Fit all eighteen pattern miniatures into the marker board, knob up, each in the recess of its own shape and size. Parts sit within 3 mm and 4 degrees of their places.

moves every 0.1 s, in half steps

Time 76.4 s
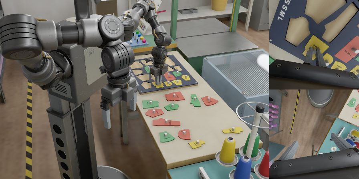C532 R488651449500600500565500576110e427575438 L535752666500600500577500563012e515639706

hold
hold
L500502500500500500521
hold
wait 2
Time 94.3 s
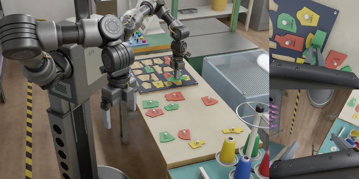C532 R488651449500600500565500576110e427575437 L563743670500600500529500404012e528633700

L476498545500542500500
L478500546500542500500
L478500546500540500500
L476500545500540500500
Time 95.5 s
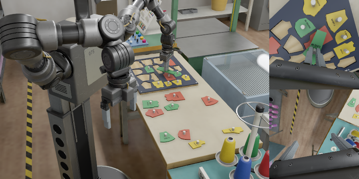C532 R488651449500600500565500576110e427575437 L549743697500600500447500415012e516621704

L478500546500542500500
L476498545500542500500
L476498545500540500500
L477500543500540500500
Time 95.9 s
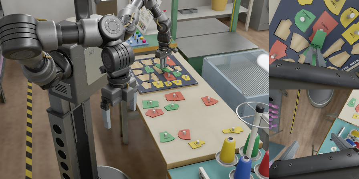C532 R488651449500600500565500576110e427575438 L545743706500600500425500434012e513619704

L477502543500540500500
L478504539500536500500
L481508536500532500500
L485514529500526500500
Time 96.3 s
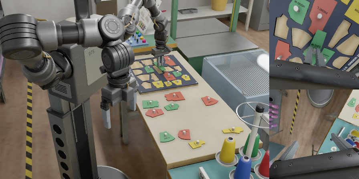C532 R488651449500600500565500576110e427575438 L540744714500600500411500455012e513618704

L489518522500520500500
L494518513500514500500
L496516507
L497512503
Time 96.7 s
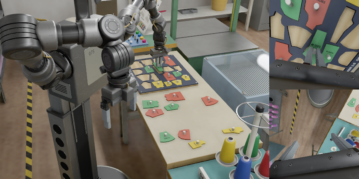C532 R488651449500600500565500576110e427575438 L539747717500600500407500464012e515620704

hold
L500502500
hold
hold
L500500500500502500500
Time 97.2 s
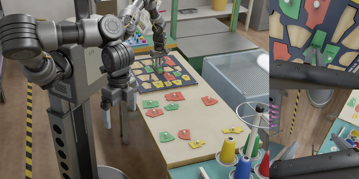C532 R488651449500600500565500576110e427575438 L539748717500600500407500464012e516621704

hold
hold
L499506498
L499512498e497510503
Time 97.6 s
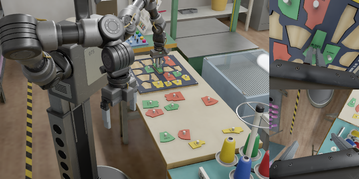C532 R488651449500600500565500576110e427575438 L538749717500600500406500465012e516621704

L500514500
L500510500
L500510500
L500508500
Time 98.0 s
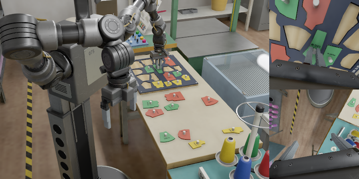C532 R488651449500600500565500576110e427575437 L539752717500600500406500465012e516624704

L500506500
hold
hold
hold
L500502500500500500520
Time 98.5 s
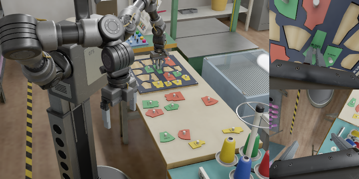C532 R488651449500600500565500576110e427575437 L539752717500600500406500465012e517624704

hold
hold
hold
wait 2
L498496499
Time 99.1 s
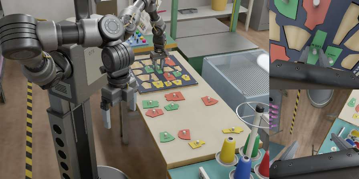C532 R488651449500600500565500576110e427575437 L539752717500600500406500465032e517624704

L498484499
L505472491
L515460471500496500500
L530464442500494500500
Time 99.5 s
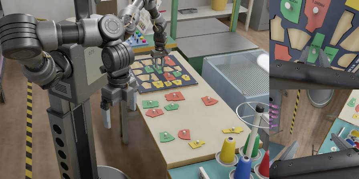C532 R488651449500600500565500576110e427575437 L540746713500600500407500464032e515620704

L544476415500490500500
L552490395500490500500
L553498386500488500500e526522495
L546500387500488500500e531532495
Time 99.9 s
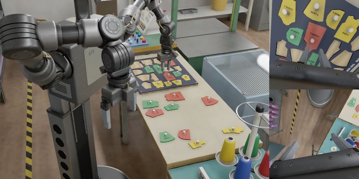C532 R488651449500600500565500576110e427575437 L550744693500600500410500457032e518620703

L543500385500488500500
L539500384500488500500
L536500381500486500500
L532500380500486500500
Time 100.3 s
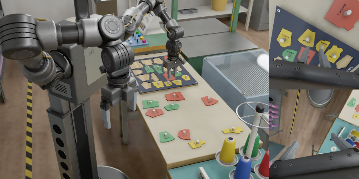C532 R488651449500600500565500576110e427575437 L557744673500600500413500450032e527628701

L527500381500488500500
L522502379500488500500
L518502378500486500500
L511500378500486500500
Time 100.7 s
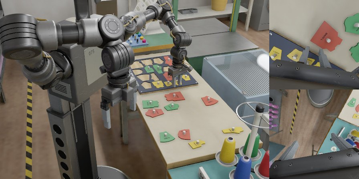C532 R488651449500600500565500576110e427575437 L562744646500600500419501441032e539640694

L508500377500486500500
L501500377500486500500
L497500376500486500500e578562415
L492500379500486500500e579546403
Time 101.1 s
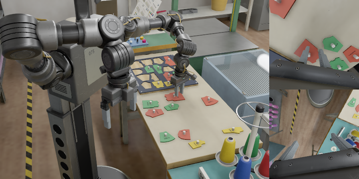C532 R488651449500600500565500576110e427575437 L562744622501600500425500434032e554654680

L487500377500488500500e581530391
L480500377500488500500e579516375
L476500378500486500500e576500366
L472500383500486500500e567486361
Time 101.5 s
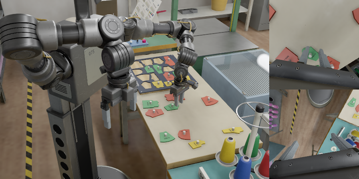C532 R488651449500600500565500576110e427575438 L558745597501600500431501428032e569658656

L468498384499486502500e556476354
L462498382499488502500e547466343
L458500383500488500500e535462335
L455500384500486500500e520458335
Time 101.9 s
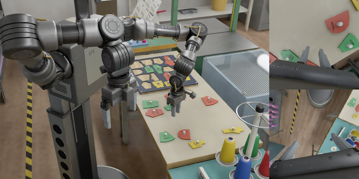C532 R488651449500600500565500576110e427575438 L551745574500600500437500422032e579652625

L452498388500486500500e503474344
L450500393500488500500e491496364
L450504403500490500500e482508380
L456508418500492500500
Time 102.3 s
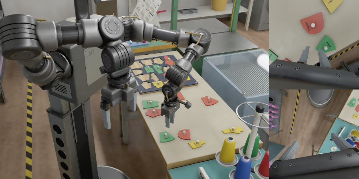C532 R488651449500600500565500576110e427575437 L541745554501600501444501417032e578650597

L463514437499494502500
L473518457498494501500
L486520477
L495514490
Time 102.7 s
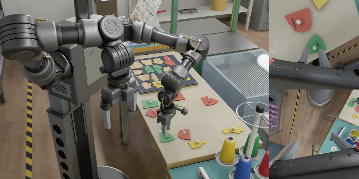C532 R488651449500600500565500576110e427575437 L537748546500600500447500415032e575653586

L499508498500500500500
hold
hold
hold
L500510500
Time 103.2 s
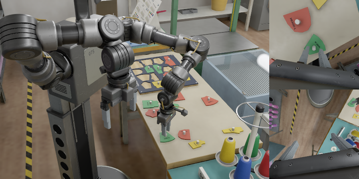C532 R488651449500600500565500576110e427575437 L537749546500600500447500415032e574654585

L499520502
L499526502
L500524500
L500518500
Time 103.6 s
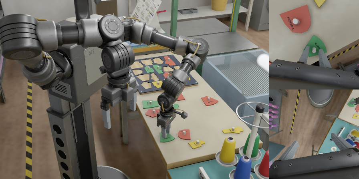C532 R488651449500600500565500576110e427575437 L537753546500600500447500415032e574658585

L500510500500500500468
hold
L500502500
hold
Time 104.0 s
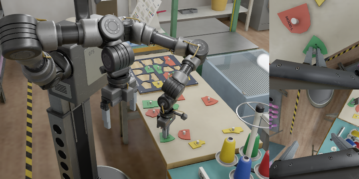C532 R488651449500600500565500576110e427575437 L537755546500600500447500415012e573659585

hold
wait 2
L500492500
L501480502
L505460510
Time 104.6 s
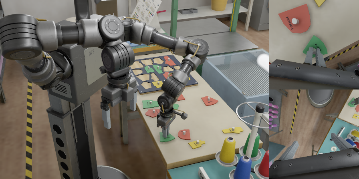C532 R488651449500600500565500576110e427575437 L537753546500600500447500415011e574658586

L513446525
L528448554
L542460582
L549480600500502500500e524470614
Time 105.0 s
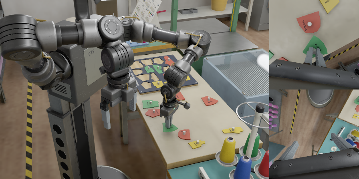C532 R488651449500600500565500576110e427575437 L542744555500600500447500415011e578650597

L550494605
L548498606
L543500607
L539500608
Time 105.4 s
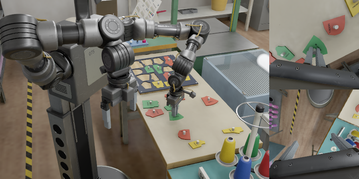C532 R488651449500600500565500576110e427575438 L551743576500600500446500416011e580647623

L538500610
L535500613
L533500612e459486632
L529500611500502500500
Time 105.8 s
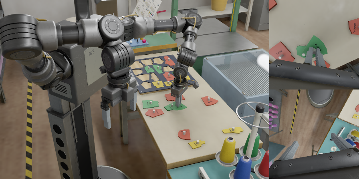C532 R488651449500600500565500576110e427575437 L558743598500600500446500416011e574646650

L527500612
L521500611
L518500614
L516498613
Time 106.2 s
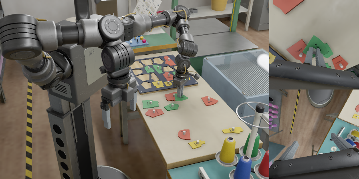C532 R488651449500600500565500576110e427575437 L563743621500600500445499416011e560644674

L514498615
L511500616
L507500617502502499500
L503500616
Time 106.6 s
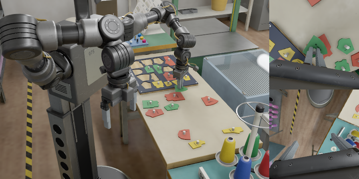C532 R488651449500600500565500576110e427575437 L565743644500600500445500417011e543643692

L499500615
L497500616500500500500e410502550
L493500615e416502544
L491500614e421506535
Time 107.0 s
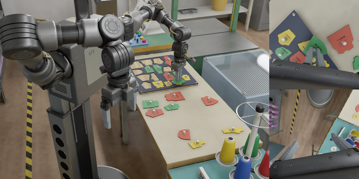C532 R488651449500600500565500576110e427575437 L565743667500600500444500417011e525643702

L486500615502502501500e429498529
L485498614e437496523
L480500615e442494518
L478498615
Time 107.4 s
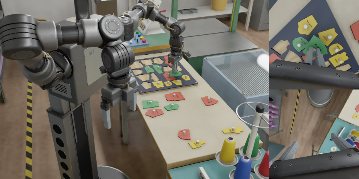C532 R488651449500600500565500576110e427575437 L562743687500600500444500417011e512643707

L475500612
L476504601
L477508589
L481514570e485506502
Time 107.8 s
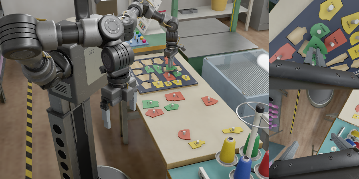C532 R488651449500600500565500576110e427575437 L557744710500600500444500417011e506641708

L485520552e493512502
L491520531e502510501
L496516513500502500500
L499510504
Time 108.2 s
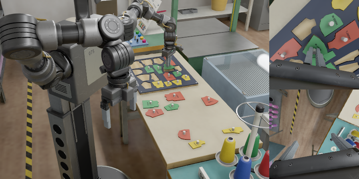C532 R488650449500600500565500576110e427575437 L555747718500600500444500417011e506643708

L498506499
hold
hold
L500500500
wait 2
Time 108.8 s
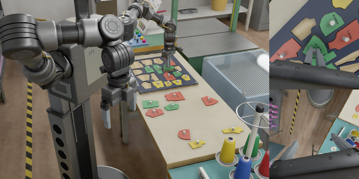C532 R488651449500600500565500576110e427575437 L555748718500600500443500418011e506643708

L500506500
L500512500
L500514500
L502512499
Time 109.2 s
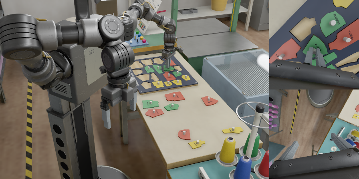C532 R488651449500600500565500576110e427575437 L555750718500600500443500418011e507644708

L501512498
L500510500
hold
hold
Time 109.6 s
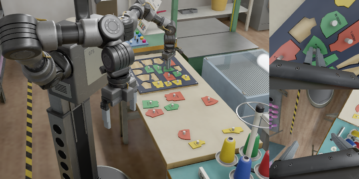C532 R488651449500600500565500576110e427575437 L555752718500600500443500418011e508644708

hold
L500502500
hold
L500502500500500500521
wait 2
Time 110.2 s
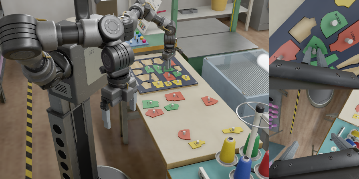C532 R488651449500600500565500576110e427575437 L555752718500600500443500418025e508644708

hold
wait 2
L500496500
L500486500
L503472489500496500500
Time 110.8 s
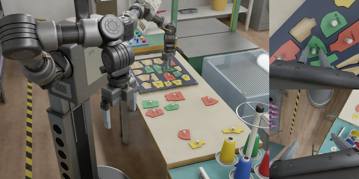C532 R488651449500600500565500576110e427575437 L555751718500600500443500418032e507644708

L511460470500492500500
L524464442500486500500
L536478415500480500500e518508495
L546490397500476500500e538518491
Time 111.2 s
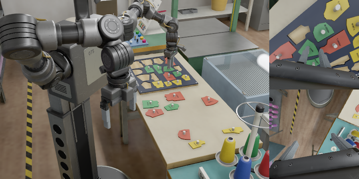C532 R488651449500600500565500576110e427575437 L559745707500600500451500413032e508643708

L549496392500474500500
L547500391500474500500
L545500390500474500500
L546500388500474500500
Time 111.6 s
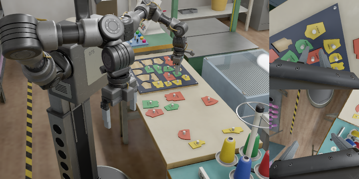C532 R488651449500600500565500576110e427575438 L568744689500600501465501406032e520644704

L545500390500474500500
L546500388498472499500
L545500390498472499500
L545500390500474500500
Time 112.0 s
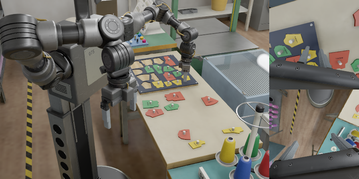C532 R488651449500600500565500576110e427575438 L578744664500600500485500401032e536644696

L545500390500474500500
L546500388500474500500e591490427
L548498389500474500500
L549496392500474500500
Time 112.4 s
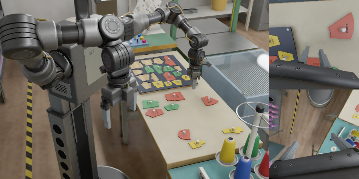C532 R488651449500600500565500576110e427575437 L587744642500600501503501400032e554642681

L545500390500472500500
L545500390498472499500
L546500388498474499500
L545500392500474500500e555500400
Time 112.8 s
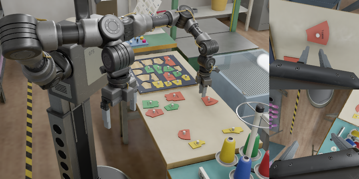C532 R488651449500600500565500576110e427575437 L596744620500600500521500402032e568643663

L546498388500474500500
L546498388500474500500
L545500390500474500500
L546500388500474500500
